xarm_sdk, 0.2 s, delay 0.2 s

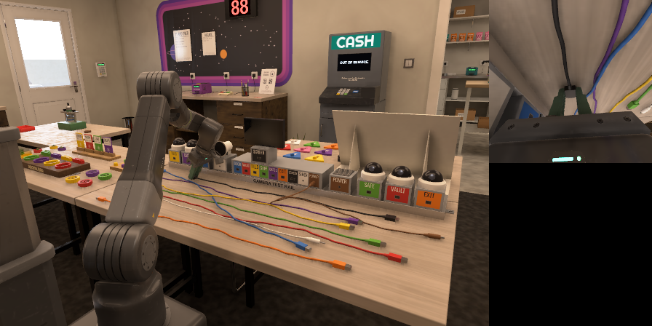R 651 331 16, 0 49 -87, -100 0 0, 20. Base. Camera -304 -561 453, 80 53 -29, 55 -84 -3
arm.set_servo_cartesian([651.0, 330.7, 16.1, 179.7, 29.5, -90.3])
arm.set_gripper_position(152)
base.move(0.0, 0.0, 0.0)

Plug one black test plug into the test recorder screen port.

arm.set_servo_cartesian([650.7, 322.5, 47.2, 179.6, 29.5, -91.8])
arm.set_gripper_position(1)
